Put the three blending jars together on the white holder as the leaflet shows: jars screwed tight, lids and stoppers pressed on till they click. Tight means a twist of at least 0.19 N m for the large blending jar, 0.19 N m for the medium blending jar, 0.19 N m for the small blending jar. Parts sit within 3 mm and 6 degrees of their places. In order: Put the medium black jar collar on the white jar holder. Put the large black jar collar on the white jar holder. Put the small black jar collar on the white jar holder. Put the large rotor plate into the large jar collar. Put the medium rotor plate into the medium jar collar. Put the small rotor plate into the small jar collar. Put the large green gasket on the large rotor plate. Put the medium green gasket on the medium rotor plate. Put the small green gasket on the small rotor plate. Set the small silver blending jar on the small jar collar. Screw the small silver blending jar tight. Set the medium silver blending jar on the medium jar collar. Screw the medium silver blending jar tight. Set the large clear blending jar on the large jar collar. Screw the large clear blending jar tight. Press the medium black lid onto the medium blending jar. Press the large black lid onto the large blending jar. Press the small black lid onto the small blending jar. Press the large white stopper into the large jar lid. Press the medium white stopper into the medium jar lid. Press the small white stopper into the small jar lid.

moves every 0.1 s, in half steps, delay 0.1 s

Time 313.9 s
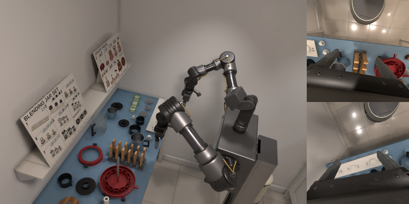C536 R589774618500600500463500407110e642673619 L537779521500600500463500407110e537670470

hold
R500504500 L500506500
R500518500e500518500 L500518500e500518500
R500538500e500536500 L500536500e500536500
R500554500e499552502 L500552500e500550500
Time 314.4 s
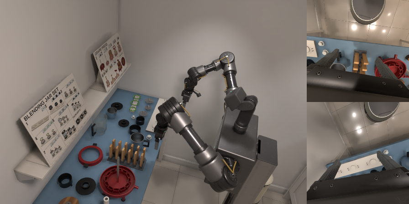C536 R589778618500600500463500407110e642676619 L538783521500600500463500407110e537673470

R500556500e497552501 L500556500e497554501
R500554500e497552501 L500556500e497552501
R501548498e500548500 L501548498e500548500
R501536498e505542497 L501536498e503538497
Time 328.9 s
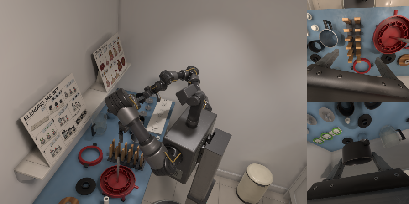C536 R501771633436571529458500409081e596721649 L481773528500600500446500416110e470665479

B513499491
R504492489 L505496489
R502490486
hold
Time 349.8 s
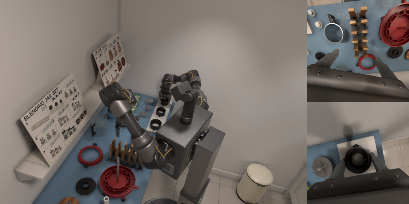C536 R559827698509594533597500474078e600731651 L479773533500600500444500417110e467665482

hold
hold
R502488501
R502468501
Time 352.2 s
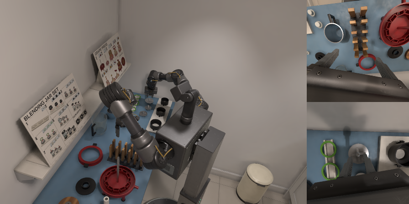C536 R524824703500594534600500500032e570733647 L479773533500600500444500417110e467665482

R500534513
R500526508
R500520506500498500468
hold
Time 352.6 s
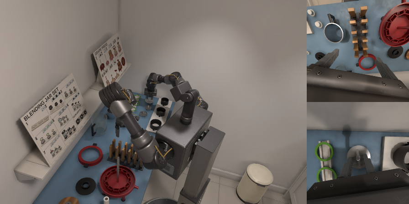C536 R524829704500594534600500500032e568737646 L479773533500600500444500417110e467665482

R501504503500500500500
hold
hold
hold
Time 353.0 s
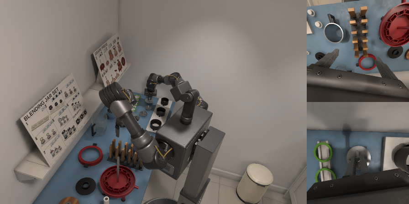C536 R524830705500594534600500500013e567738646 L479773533500600500444500417110e467665482

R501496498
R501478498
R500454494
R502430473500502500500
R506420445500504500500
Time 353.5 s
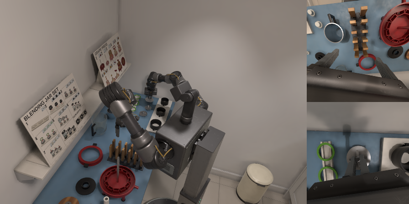C536 R525823703500594534600500500013e570733647 L479773533500600500444500417110e467665482

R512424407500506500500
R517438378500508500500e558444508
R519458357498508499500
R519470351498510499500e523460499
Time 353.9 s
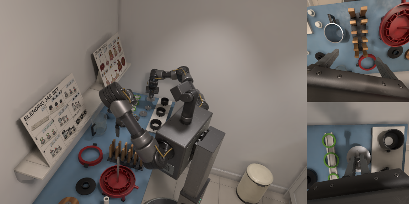C536 R528811683501594535600501496014e581722649 L479773533500600500444500417110e467665482

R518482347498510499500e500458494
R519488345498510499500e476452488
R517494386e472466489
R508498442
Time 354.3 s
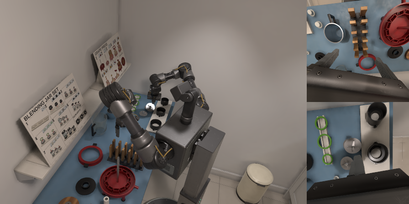C536 R531808656502594535600501490000e580715648 L479773533500600500444500417110e467665482

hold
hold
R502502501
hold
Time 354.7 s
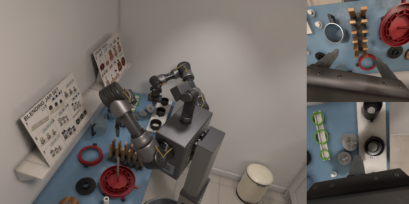C536 R532808654503594534599501490000e579714647 L479773534500600500444500417110e467665482

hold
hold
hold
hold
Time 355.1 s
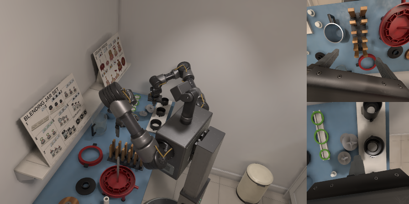C536 R532808654503594534599500490000e579714647 L479773533500600500444500417110e467665482

R501490504500492500532
R500482508498480499500
R500484519496458499500
R502500528494436498500
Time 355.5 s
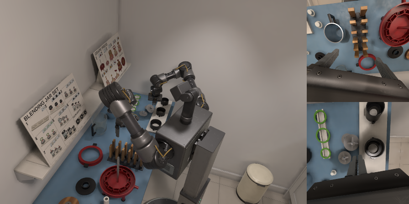C536 R532806656499594533600500502019e584714648 L479773533500600500444500417110e467665482

R503518539492418500500
R501530542490412499500
R502536540492420498500e561544506
R500538534494434498500e539536504
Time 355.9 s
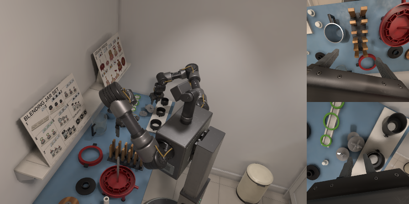C536 R532810663485596523585500553032e597719650 L479773533500600500444500417110e467665482

R497536522496454499500
R496530513498474499500
R496520505500488500500
hold
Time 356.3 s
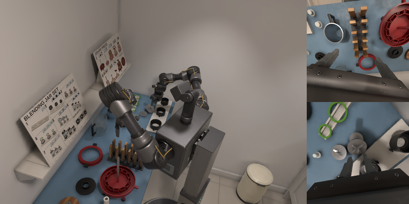C536 R531816666482597518571500570032e599723650 L479773533500600500444500417110e467665482

hold
hold
R500498500
hold
R500500500
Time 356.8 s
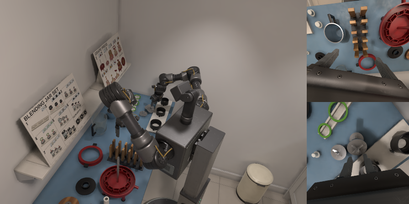C536 R531816667482597518571500570032e600724650 L479773533500600500444500417110e467665482

R499510502502498501500
R496520505
R496532507
R491536508502500501500
R493538508
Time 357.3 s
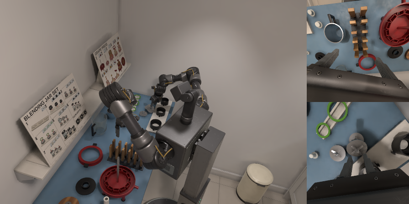C536 R531821668481596519570500571032e598726651 L479773533500600500444500417110e467665482

R493534508
R496528505
R495520503500500500468
hold
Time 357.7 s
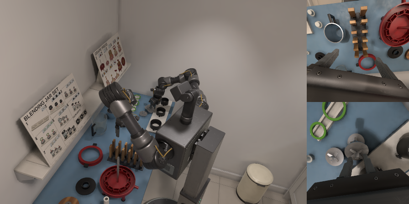C536 R530827669481596519570500571032e595729651 L479773533500600500444500417110e467665482

hold
hold
hold
hold
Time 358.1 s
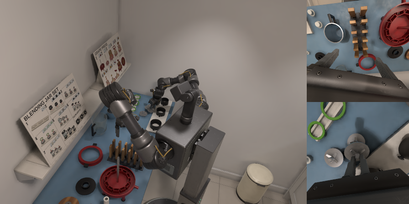C536 R529828669481596519570499571013e595729651 L479773533500600500444500417110e467665482

R500496500
R500478500
R501456498
R502434494495504496500
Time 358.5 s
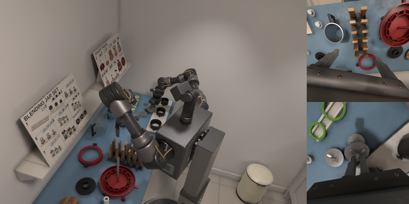C536 R529824669481596519570499571013e596728651 L479773533500600500444500417110e467665482

R503426484487508490500
R505430470474516477500
R505440456460524467500
R504452440451532462500e403466489
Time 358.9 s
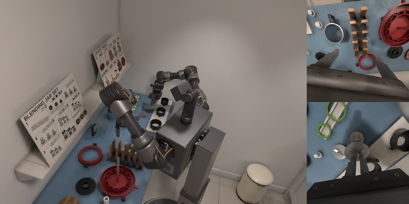C536 R531812664494600506577501564013e590721650 L479773533500600500444500417110e467665482

R503458430447532462500e400466484
R502464425453528469500e420464481
R502468427463522478500e444474485
R501474435477514487500e472478489
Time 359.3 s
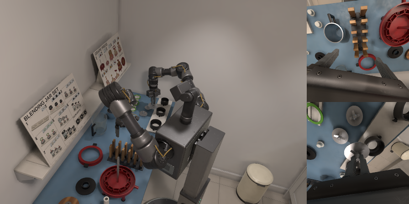C536 R531805651513596476587500549013e575715647 L479773533500600500444500417110e467665482

R501482448486508491500e492478493
R499490468
hold
hold
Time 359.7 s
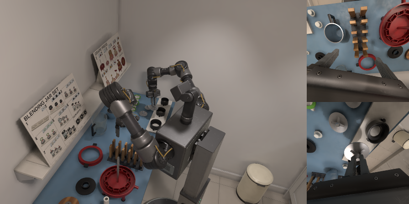C536 R531802644516594470589500546013e574712646 L479773533500600500444500417110e467665482

hold
hold
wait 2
R503500499
hold
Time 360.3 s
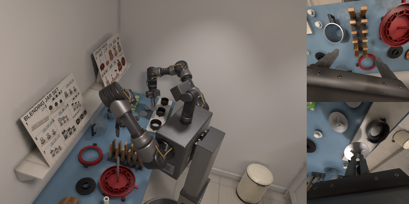C536 R531802644516594470589500546013e574712646 L479773533500600500444500417110e467665482

hold
R500498500
hold
hold
R503498482
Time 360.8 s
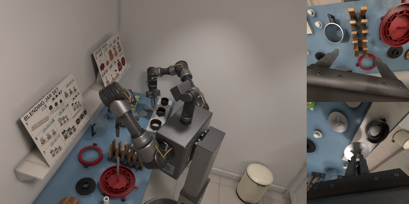C536 R531802644516594470589500546013e574712646 L479773533500600500444500417110e467665482

R508498461500496500500
R514500429499486502500
R519504405499476502500
R523514394500464500500
